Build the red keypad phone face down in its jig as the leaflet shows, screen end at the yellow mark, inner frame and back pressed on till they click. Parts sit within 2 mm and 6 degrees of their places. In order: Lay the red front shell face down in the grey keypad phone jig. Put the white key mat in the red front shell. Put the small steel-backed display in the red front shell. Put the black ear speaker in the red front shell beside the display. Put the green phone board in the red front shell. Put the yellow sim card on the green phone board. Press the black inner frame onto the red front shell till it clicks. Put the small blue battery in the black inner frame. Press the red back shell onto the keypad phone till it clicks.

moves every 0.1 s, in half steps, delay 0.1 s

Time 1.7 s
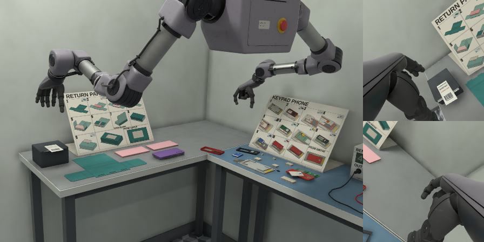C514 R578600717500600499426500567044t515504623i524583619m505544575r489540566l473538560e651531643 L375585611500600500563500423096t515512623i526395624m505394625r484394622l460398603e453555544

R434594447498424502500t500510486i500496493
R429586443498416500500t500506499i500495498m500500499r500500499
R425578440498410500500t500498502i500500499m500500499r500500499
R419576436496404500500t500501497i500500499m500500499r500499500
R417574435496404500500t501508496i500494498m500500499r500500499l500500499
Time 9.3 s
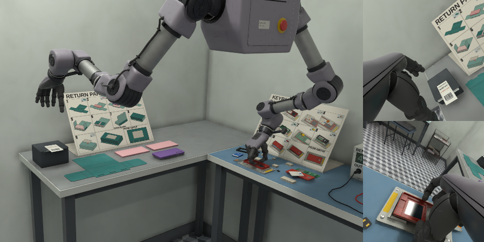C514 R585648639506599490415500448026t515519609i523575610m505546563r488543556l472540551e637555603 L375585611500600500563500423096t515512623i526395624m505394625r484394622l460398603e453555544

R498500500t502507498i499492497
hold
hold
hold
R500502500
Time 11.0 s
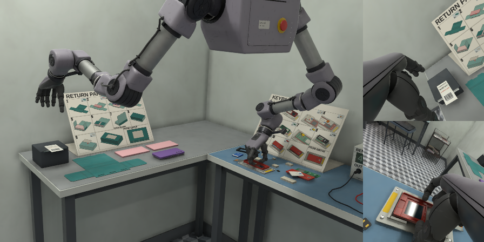C514 R585648639507599489414501448027t516518608i523574610m505546563r488543556l472540551e636556603 L375585611500600500563500423096t515512623i526395624m505394625r484394622l460398603e453555544

hold
hold
R500500500498500498500
hold
hold
hold
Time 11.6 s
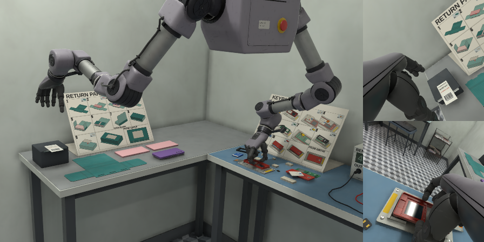C514 R585648639509599488415502448027t516518608i523574610m505546563r488543556l472540551e636556603 L375585611500600500563500423096t515512623i526395624m505394625r484394622l460398603e453555544

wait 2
R500506500
R500510500
R500510500
hold
R500502500
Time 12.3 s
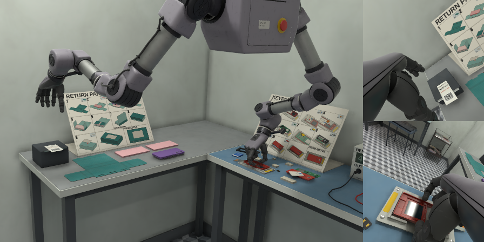C514 R585649639509599488415501448027t516518608i523574610m505546563r488543556l472540551e635557603 L375585611500600500563500423096t515512623i526395624m505394625r484394622l460398603e453555544

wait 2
Rt501505499i500496499
Rt500501500i500499500
Rt500499500i500501500
hold
Rt500498500i500502500
Rt500498500i500502500m500500501r500500501l500500501
Rm500499505r500499505l500499504
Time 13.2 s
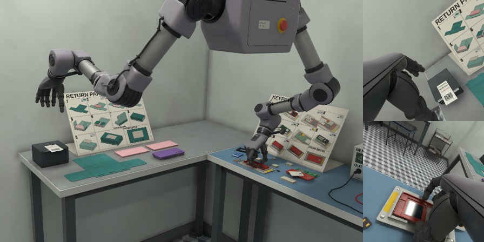C514 R585649639509599488415502448029t516517608i524576610m505546563r488543556l472540551e635557603 L375585611500600500563500423096t515512623i526395624m505394625r484394622l460398603e453555544

Rm500498507l501498505
Rm500498508r500499505l501498506
Rm500500505r500499505
Rm500500504r500499504l500500503
Rr500499503
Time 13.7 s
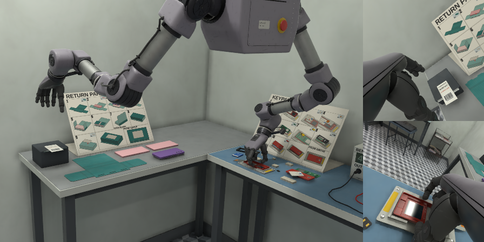C514 R585649639509599488415502448029t516516608i524577610m505544572r489541563l473537558e634557603 L375585611500600500563500423096t515512623i526395624m505394625r484394622l460398603e453555544

Rr500499502l500500501
R502494500
R502478498500498500500
R515466490500488500500
R542468471500468502500
R570482452501448504500
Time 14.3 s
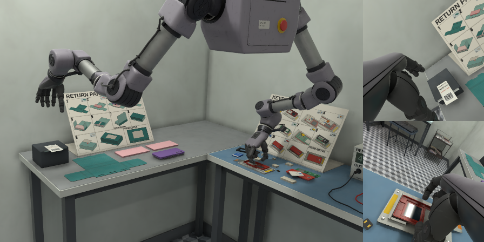C514 R586645638509599489417502445029t516516608i524577610m505543574r489540566l473537559e638555603 L375585611500600500563500423096t515512623i526395624m505394625r484394622l460398603e453555544

R591492435501432504500
R599498430501426504500
R597500432501426506500
R588502440501434506500
R573504451500446504500
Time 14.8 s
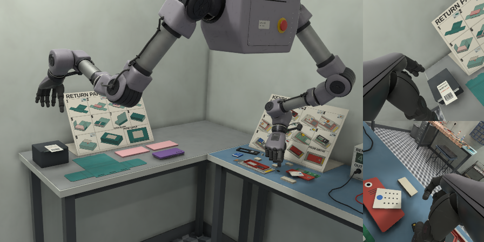C514 R608643624509599496459500409029t516516608i524577610m505543574r489540566l473537559e647547597 L375585611500600500563500423096t515512623i526395624m505394625r484394622l460398603e453555544

R555508463500458502500
R533514478500474500500
R516516488500488500500
R504512497
R502504498
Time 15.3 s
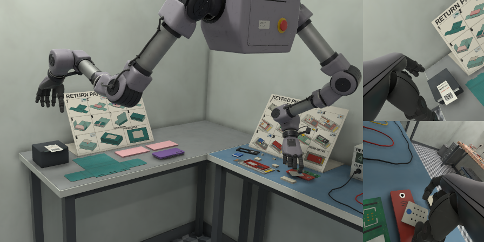C514 R621645615507600499490499400029t516516608i524577610m505543574r489540566l473537559e647545590 L375585611500600500563500423096t515512623i526395624m505394625r484394622l460398603e453555544

R500500500
hold
R500502502
R501510506500500498500
R503516508
R501518506
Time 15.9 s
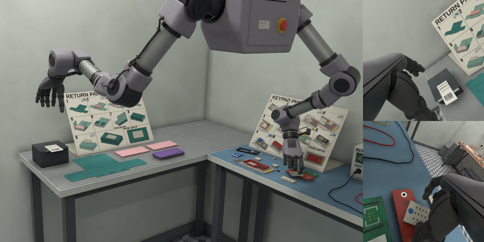C514 R621647616508600499490500400029t516516608i524577610m505543574r489540566l473537559e646546590 L375586611500600500563500423096t515512623i526395624m505394625r484394622l460398603e453555544

R500512502
R500506500
hold
hold
hold
R500502500502498500500
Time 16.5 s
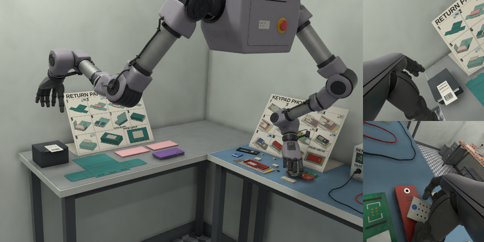C514 R621649616508600499490500400029t516516608i524577610m505543574r489540566l473537559e644548590 L375585611500600500563500423096t515512623i526395624m505394625r484394622l460398603e453555544

hold
hold
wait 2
Rt500503500i500497500
Rt500504500i500495500
Rt500505500i500495500
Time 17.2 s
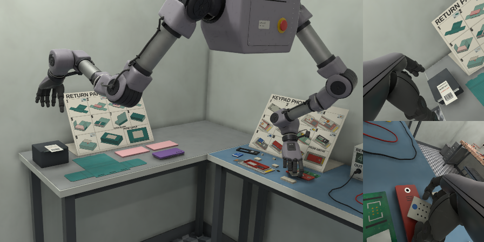C514 R621650617508600500491501400028t516516608i524576610m505543574r489540566l473537559e644548590 L375585611500600500563500423096t515512623i526395624m505394625r484394622l460398603e453555544

Rt500505500i500495500
Rt500500499i500499500
Rt500502499i500498499m500500499r500500499l500500499
Rm500500497r500500497l500500498
Rt500503500i500497499l500500497
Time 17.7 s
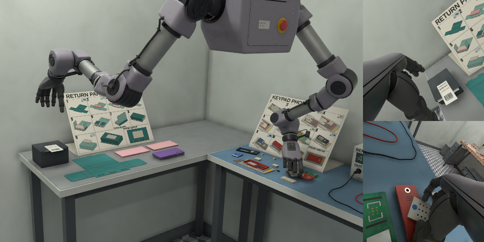C514 R621649616508600500491501400023t515519608i523572610m505543574r489540566l473537559e644548590 L375585611500600500563500423096t515512623i526395624m505394625r484394622l460398603e453555544

Rm500500497r500500497
Rm500500497r500501498l500501498
Rr500501498
R498492502
R498476502500502500500
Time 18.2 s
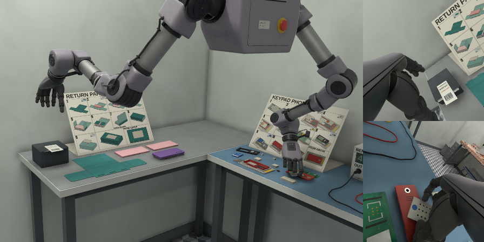C514 R621649616508600500491501400023t515520608i523572610m505543569r489541561l473538555e644548590 L375585611500600500563500423096t515512623i526395624m505394625r484394622l460398603e453555544

R484468512500512500500
R462474530500526500500
R431484550498544500500
R411492564498556498500
R405496569496562498500
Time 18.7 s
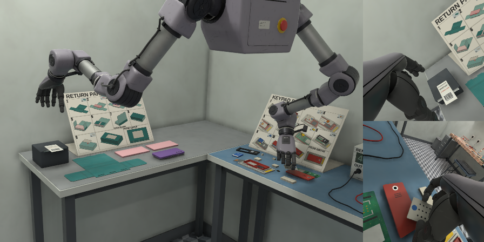C514 R614644622508600498474501403023t515520608i523572610m505543568r489541561l473538555e647547595 L375586611500600500563500423096t515512623i526395624m505394625r484394622l460398603e453555544

R400498572496566498500
R404500571498564500500
R416502562498556500500
R427504553498548500500
R438504545498540500500
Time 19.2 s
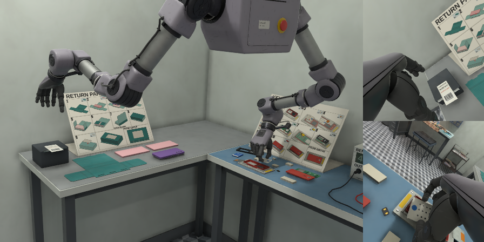C514 R590643639508599491428500431023t515520608i523572610m505543568r489541561l473538555e639554605 L375585611500600500563500423096t515512623i526395624m505394625r484394622l460398603e453555544

R456510531500530500500
R476516517500516500500
R489516507502506502500
R498508504502502502500
hold
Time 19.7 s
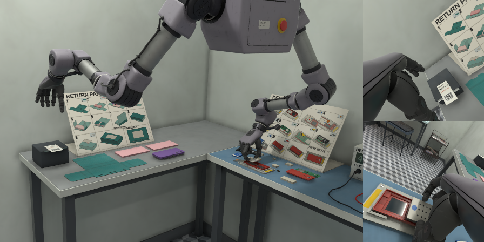C514 R580646646506599489414499448023t515520608i523572610m505543568r489541561l473538555e633558608 L375585611500600500563500423096t515512623i526395624m505394625r484394622l460398603e453555544

hold
hold
R500506498502500500500
R500510498504498499500
R498512498
R498510500
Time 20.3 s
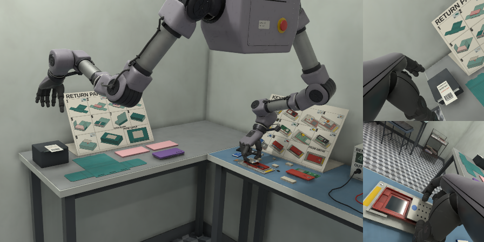C514 R580647646506599490414500448023t515520608i523572610m505543568r489541561l473538555e632559607 L375585611500600500563500423096t515512623i526395624m505394625r484394622l460398603e453555544

hold
hold
hold
Rt501501500i500499500
Rt499500500i500499500
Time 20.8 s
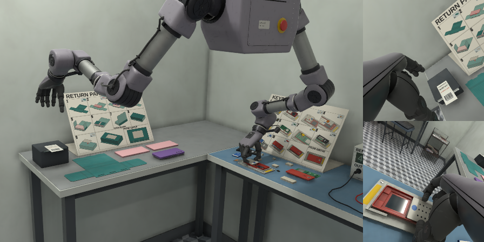C514 R580649646506599491415500448023t515520608i523572610m505543568r489541561l473538555e631559607 L375585611500600500563500423096t515512623i526395624m505394625r484394622l460398603e453555544

Rt500499500i500501500
hold
Rt500498500i500502500
Rt500499500i500502500m500500503r500499502l500499502
Rm500500504r500499504l500499503
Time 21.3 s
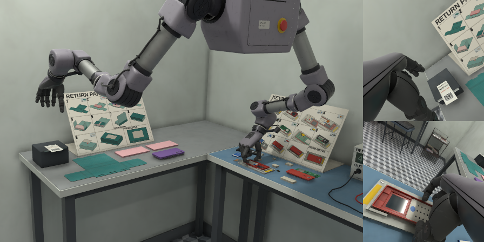C514 R580649646506599491415500448025t515518609i523573610m505543569r489541561l473538555e631559607 L375585611500600500563500423096t515512623i526395624m505394625r484394622l460398603e453555544

Rm500500504
Rm500500503r500500503l500500502
hold
Rt501500500l500500501
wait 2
R500486500
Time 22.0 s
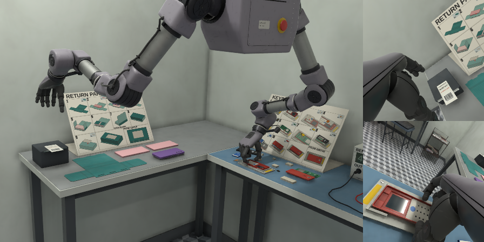C514 R580649646506599491415500448026t516518608i523574610m505543574r489540566l473537559e631559607 L375585611500600500563500423096t515512623i526395624m505394625r484394622l460398603e453555544

R500470500
R500462500
R500466500
R500478500
hold
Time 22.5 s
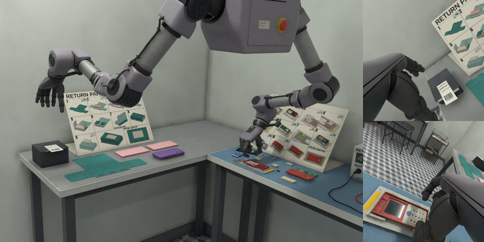C514 R580642646506599491415501448026t516518608i523574610m505543574r489540566l473537559e635556607 L375585611500600500563500423096t515512623i526395624m505394625r484394622l460398603e453555544

hold
hold
B498500503
B491499510
B480498522
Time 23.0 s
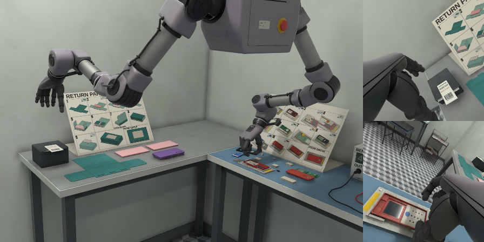C514 R579641646506599491415500447026t516518608i523574610m505543574r489540566l473537559e636556607 L375585610500600500564500423096t515512623i526395624m505394625r484394622l460398603e453555543

B468497535
B458496546
B449494556
B443492563
B437491570
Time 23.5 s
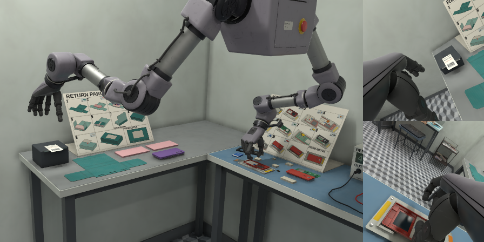C514 R581641635507599492424500435026t516518608i523574610m505543574r489540566l473537559e642556606 L385585570500600500575500433096t515512623i526395624m505394625r484394622l460398603e469555519

B432490576
B429490578
B430490578
B430490578
B434490574
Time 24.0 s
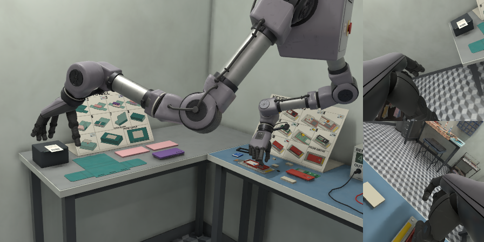C514 R589641619509599494444501417026t516518608i523574610m505543574r489540566l473537559e655556607 L417585502500600500590500456096t515512623i526395624m505394625r484394622l460398603e511555477

B439491568
B443492564
B452494554
B461496544
B471497533
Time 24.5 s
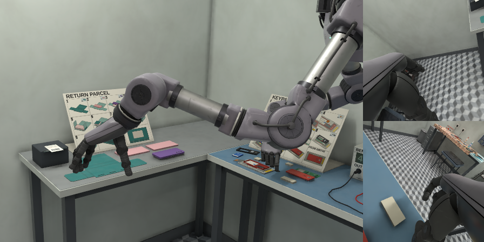C514 R598641607510599496464500407026t516518608i523574610m505543574r489540566l473537559e666556610 L457586455500600500597500477096t515512623i526395624m505394625r484394622l460398603e556555450

B482498521
B492499509
hold
hold
hold
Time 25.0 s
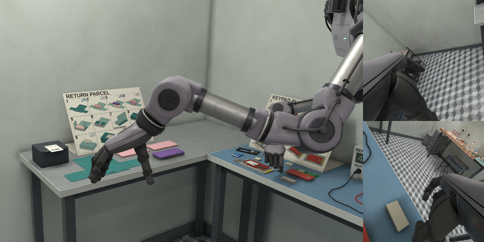C514 R600641605510599497469500405026t516518608i523574610m505543574r489540566l473537559e668556612 L467585446500600500598500482096t515512623i526395624m505394625r484394622l460398603e570555444

hold
hold
R493502511500512500500t500499500i500501500
R487504523502528500500
R479506538504546499500
R472504547504560499500
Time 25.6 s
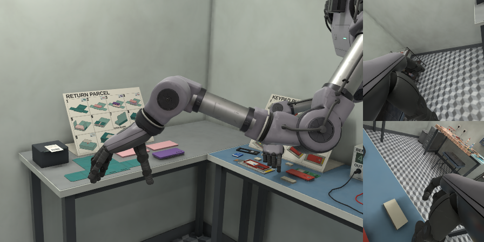C514 R599641607510599497461501408027t516517609i523575610m505543574r489540566l473537559e669555614 L467585446500600500598500482096t515512623i526395624m505394625r484394622l460398603e570555445

R462504560504574497500
R457504569504586497500
R454504575506594497500
R454504577506594497500
R452504577505596495500
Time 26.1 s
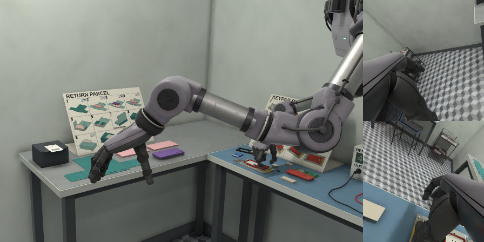C514 R589643622511599493412506452027t516517609i524575610m505543574r489540566l473537559e670551619 L467585446500600500598500482096t515512623i526395624m505394625r484394622l460398603e570555444

R450502578503598494500
R452502575503596494500
R452502577503596494500
R455504569503588494500
R460504562501578494500
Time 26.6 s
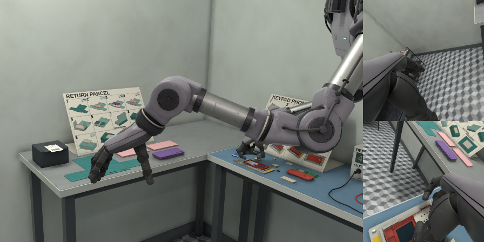C514 R578643641508599486407513533027t516517609i524575610m505543574r489540566l473537559e664557614 L467585446500600500598500482096t515512623i526395624m505394625r484394622l460398603e570555444

R469506553500564496500
R474508543500554496500
R483514526500536498500
R490518513500520498500
R498514504
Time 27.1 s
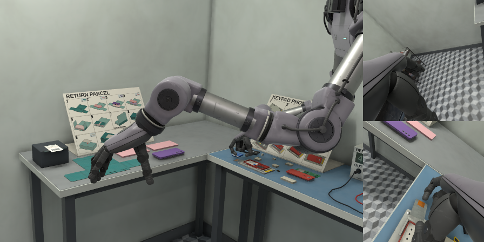C514 R569645653503598481437516576027t516517609i524575610m505543574r489540566l473537559e652562611 L467585446500600500598500482096t515512623i526395624m505394625r484394622l460398603e570555445

hold
hold
hold
hold
R500490500
R500478500
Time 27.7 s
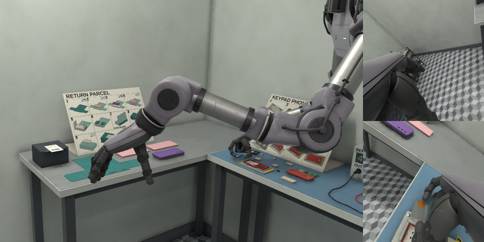C514 R569647654503598482439516578027t516517609i524575610m505543574r489540566l473537559e650563610 L467585446500600500598500482096t515512623i526395624m505394625r484394622l460398603e570555445

R500470502
R500472502
R500484500
hold
hold
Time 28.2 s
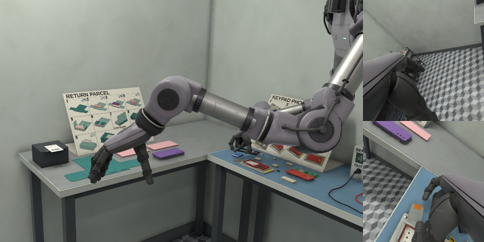C514 R569641654503598482439516578027t516517609i524575610m505543574r489540566l473537559e653562612 L467585446500600500598500482096t515512623i526395624m505394625r484394622l460398603e570555444

R500500500
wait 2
B504501495
B514503480
B526507462
B536509447
B539509444
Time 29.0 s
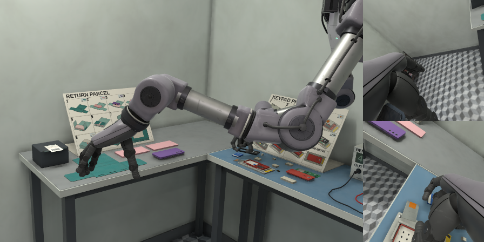C514 R572641658502598481445516582027t516517609i524575610m505543574r489540566l473537559e653561611 L456586457500600500597500475096t515512623i526395624m505394625r484394622l460398603e561555447

B533508453
B520505471
hold
hold
hold
